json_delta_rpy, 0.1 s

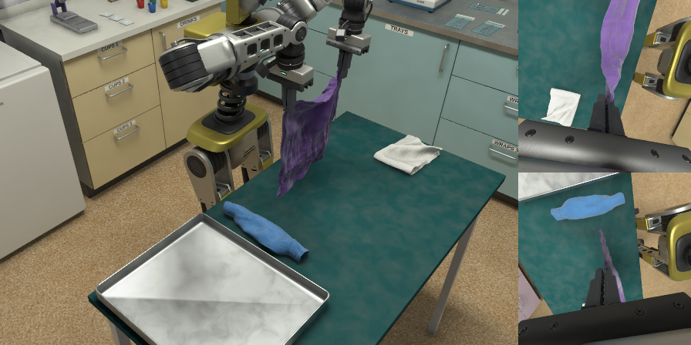R 289 -144 331, 0 3 -100, -100 9 0, 2. L 311 102 333, -2 -11 -99, -100 9 1, 2. Base. Camera 881 -1111 1003, -45 64 -62, 81 58 1

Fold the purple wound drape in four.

{"right": {"position": {"x": 2.9, "y": 0.2, "z": -5.5}, "grip": 0.03}, "left": {"position": {"x": 3.0, "y": 3.4, "z": -3.0}, "rotation": {"roll": 0.2, "pitch": -0.2, "yaw": 0.0}, "grip": 0.03}}
